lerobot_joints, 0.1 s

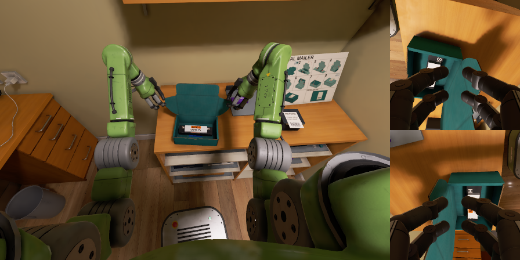R joints 17 1 86 37 134 157 -59, 559 -253 990, 20 29 -94, -96 26 -12, 17, tips 18 -16 146, 18 16 146, -18 16 147, -18 -16 146. L joints -3 22 62 39 84 -150 -100, 617 81 984, 10 -35 -93, 99 9 7, 17, tips 18 16 147, 18 -16 146, -18 -16 147, -18 16 146. Torso joints 637. Base. Camera 104 -11 1472, 56 -8 -83, -15 -99 0
{"right_j1.pos": 16.7, "right_j2.pos": 1.3, "right_j3.pos": 86.3, "right_j4.pos": 36.9, "right_j5.pos": 134.1, "right_j6.pos": 157.0, "right_j7.pos": -59.3, "right_grip.pos": 13, "right_thumb_x.pos": 18.3, "right_thumb_y.pos": -16.1, "right_thumb_z.pos": 146.4, "right_index_x.pos": 18.4, "right_index_y.pos": 16.5, "right_index_z.pos": 146.3, "right_middle_x.pos": -18.4, "right_middle_y.pos": 16.3, "right_middle_z.pos": 146.6, "right_ring_x.pos": -18.4, "right_ring_y.pos": -15.9, "right_ring_z.pos": 146.2, "left_j1.pos": -3.2, "left_j2.pos": 21.7, "left_j3.pos": 62.3, "left_j4.pos": 38.8, "left_j5.pos": 83.8, "left_j6.pos": -150.0, "left_j7.pos": -100.0, "left_grip.pos": 13, "left_thumb_x.pos": 18.2, "left_thumb_y.pos": 16.4, "left_thumb_z.pos": 146.7, "left_index_x.pos": 18.4, "left_index_y.pos": -16.3, "left_index_z.pos": 146.3, "left_middle_x.pos": -18.4, "left_middle_y.pos": -16.2, "left_middle_z.pos": 146.5, "left_ring_x.pos": -18.4, "left_ring_y.pos": 16.4, "left_ring_z.pos": 146.2, "t1.pos": 636.9, "forward.pos": 0.0, "left.pos": 0.0, "turn_left.pos": 0.0}

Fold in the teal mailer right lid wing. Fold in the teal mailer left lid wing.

{"right_j1.pos": 17.9, "right_j2.pos": 16.5, "right_j3.pos": 79.9, "right_j4.pos": 23.4, "right_j5.pos": 137.4, "right_j6.pos": 155.4, "right_j7.pos": -60.5, "right_grip.pos": 14, "right_thumb_x.pos": 18.3, "right_thumb_y.pos": -16.5, "right_thumb_z.pos": 146.1, "right_index_x.pos": 18.4, "right_index_y.pos": 16.9, "right_index_z.pos": 146.5, "right_middle_x.pos": -18.4, "right_middle_y.pos": 16.6, "right_middle_z.pos": 146.2, "right_ring_x.pos": -18.4, "right_ring_y.pos": -16.3, "right_ring_z.pos": 146.3, "left_j1.pos": -2.9, "left_j2.pos": 39.3, "left_j3.pos": 45.0, "left_j4.pos": 35.7, "left_j5.pos": 84.9, "left_j6.pos": -148.8, "left_j7.pos": -112.7, "left_grip.pos": 14, "left_thumb_x.pos": 18.2, "left_thumb_y.pos": 16.4, "left_thumb_z.pos": 146.7, "left_index_x.pos": 18.4, "left_index_y.pos": -16.6, "left_index_z.pos": 146.4, "left_middle_x.pos": -18.4, "left_middle_y.pos": -17.0, "left_middle_z.pos": 146.2, "left_ring_x.pos": -18.4, "left_ring_y.pos": 16.7, "left_ring_z.pos": 146.3, "t1.pos": 639.3, "forward.pos": 0.0, "left.pos": -0.2, "turn_left.pos": 0.0}
